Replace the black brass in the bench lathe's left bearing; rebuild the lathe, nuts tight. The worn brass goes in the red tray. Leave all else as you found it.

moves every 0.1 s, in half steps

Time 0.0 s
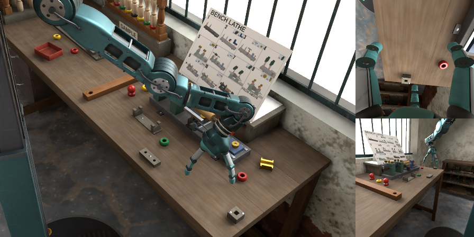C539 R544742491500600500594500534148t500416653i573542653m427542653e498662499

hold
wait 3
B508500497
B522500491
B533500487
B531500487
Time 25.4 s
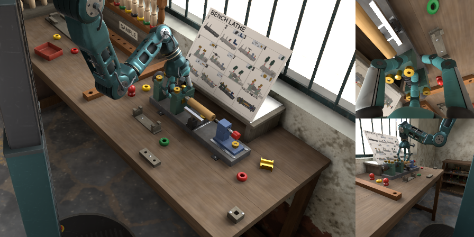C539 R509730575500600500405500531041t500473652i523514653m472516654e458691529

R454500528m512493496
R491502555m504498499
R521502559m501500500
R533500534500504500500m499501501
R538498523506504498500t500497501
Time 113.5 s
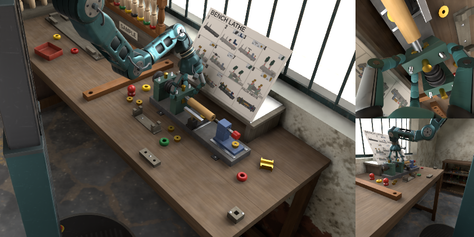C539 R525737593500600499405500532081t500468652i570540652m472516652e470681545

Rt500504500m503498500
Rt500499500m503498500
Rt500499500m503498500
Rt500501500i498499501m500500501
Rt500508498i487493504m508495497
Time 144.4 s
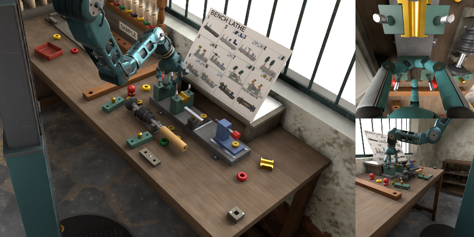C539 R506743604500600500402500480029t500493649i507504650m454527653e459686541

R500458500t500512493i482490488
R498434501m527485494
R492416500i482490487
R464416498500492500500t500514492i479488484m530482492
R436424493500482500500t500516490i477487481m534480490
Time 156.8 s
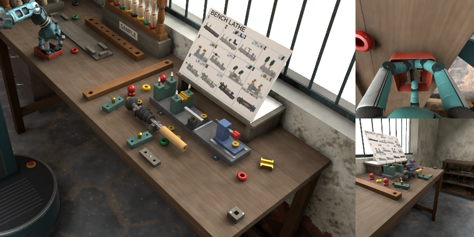C539 R363761685496600500408496460035t500494648i505503649m444533653e331685617

R509454474500506500500
R515458450500510500500
R524472425498516499500
R532484406498520499500
R532488400500520500500
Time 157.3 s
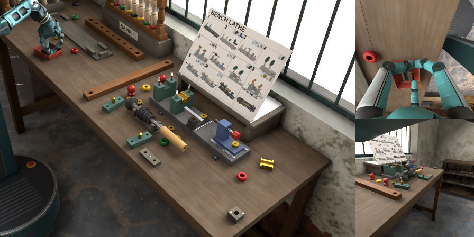C539 R367752673497600500405497469035t500494648i505503649m444533653e329691603

R531490398500520500500
R531490398498522501500
R534490399498522499500
R532490400498520499500
R532490400498520499500
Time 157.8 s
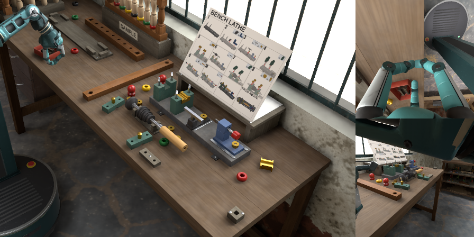C539 R376749642497600501401497490035t500494648i505503649m444533653e325695585

R532488400498520499500
R533488397498522501500
R532490400500522500500
R532490400499520498500
R532490400498520499500
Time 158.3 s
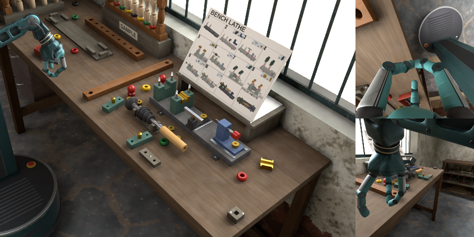C539 R385746615497600502401497510035t500494648i505503649m444533653e317696575

R534488399498522499500
R534488399498522499500
R532490400498520499500
R534490399498520499500
R534488399498520499500
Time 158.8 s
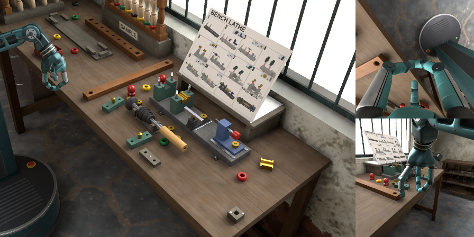C539 R394743587498600501404498529035t500494648i505503649m444533653e315696576

R534488399498522499500
R532490400498522499500
R532490400498520499500
R534488399498520501500
R534488399498520501500
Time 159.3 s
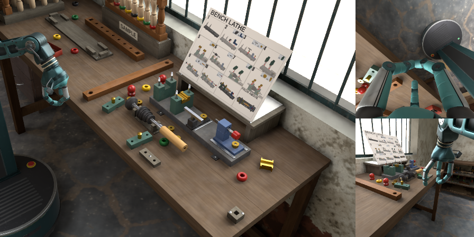C539 R402740559499600501412498548035t500494648i505503649m444533653e324696576

R532488400498522499500
R532488400498522499500
R531488398498520499500
R532488400498520499500
R534488399498522501500
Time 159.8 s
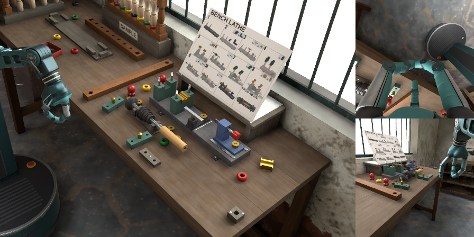C539 R410737534499600501422499562035t500494648i505503649m444533653e339693568

R534488399498522501500
R532488401499520498500
R531488404499520498500
R527490411498518499500
R521492434498514499500
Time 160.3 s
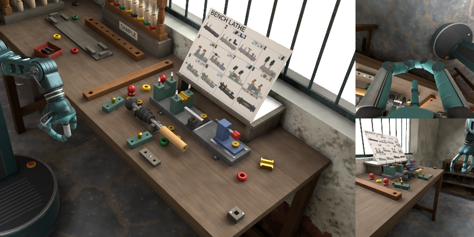C539 R419734505500600501437499577035t500494648i505503649m444533653e354685554

R513494459498508499500
R507496479498504501500m501500500
R504498491
hold
hold
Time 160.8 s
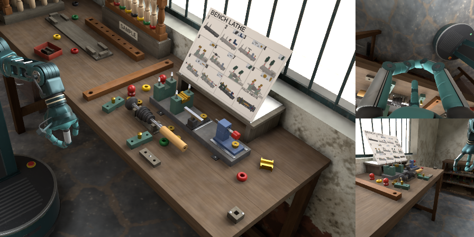C539 R421733499499600500440500580034t500494648i505503649m444532653e357682550

hold
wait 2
B504500503
R500500500 B510500507
B517500511
B524500516
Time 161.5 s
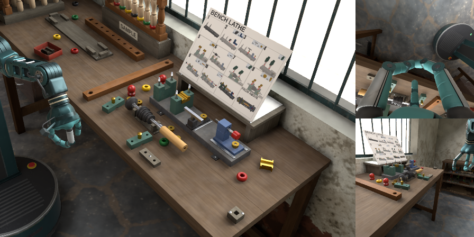C539 R425733498500600500439500579034t500494648i505503649m444532653e360683549

B531501521
B537501525
B543501527
R502500501 B549501530
B554502535
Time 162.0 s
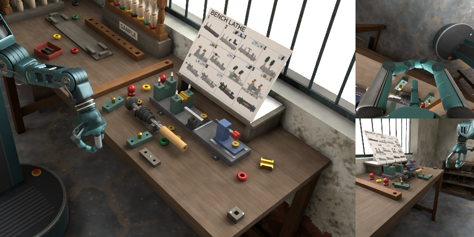C539 R448733495500600500431500573034t500494648i505503649m444532653e379683539

B559502538
B563502539
B565502541
B568503544
B570503545
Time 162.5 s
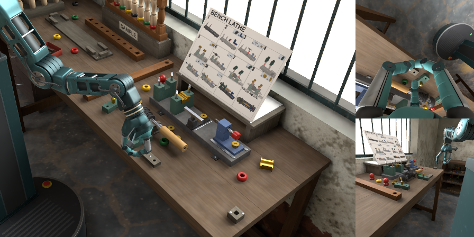C539 R486733493500600500421500561034t500494648i505503649m444532653e411683526

B572503545
B572503545
B572503546
B572503545
R501500502 B570503544
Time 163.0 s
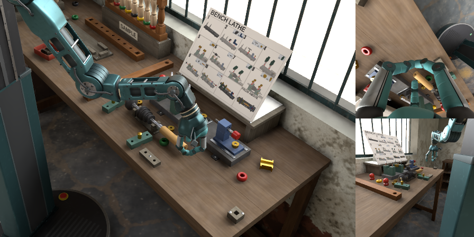C539 R529733499500600500412500547034t500494648i505503649m444532653e449683518

B568503543
B565503541
B561503538
B557503535
B552502532
